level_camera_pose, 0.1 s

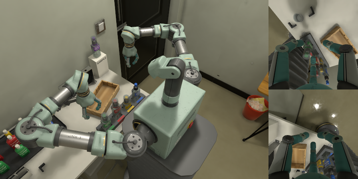R -44 927 1012, 0 100 0, 71 0 -70, 28, tips 0 -22 147, 19 11 146, -19 11 147. L -250 872 589, 1 100 1, -78 0 62, 62, tips 0 39 146, 33 -19 146, -34 -20 146. Base. Camera 1958, -1 77 64, 100 2 0
R489732503500600500571500430028t500500500i500500500m500500500 L437718397501600501422500562062t500500500i500500500m500500500 B500500500

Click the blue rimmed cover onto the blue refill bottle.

Rm499500500 L430725385501600500421500562062
